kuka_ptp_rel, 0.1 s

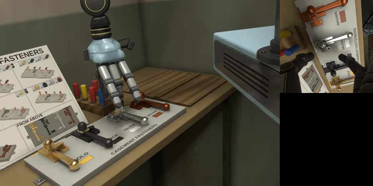R joints -19 48 43 113 -49 41 -112, 417 480 111, -3 -1 -100, -91 -42 3, 71, tips 0 -48 174, 30 124 157, 0 47 177, -30 124 157. Torso joints 621. Base. Camera -372 403 401, 94 -1 -35, -6 -99 -11

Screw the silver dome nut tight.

PTP_REL {A1 -1.35, A2 -1.59, A3 -1.33, A4 0.33, A5 2.21, A6 -0.94, A7 7.12}
GRIP(73.0)
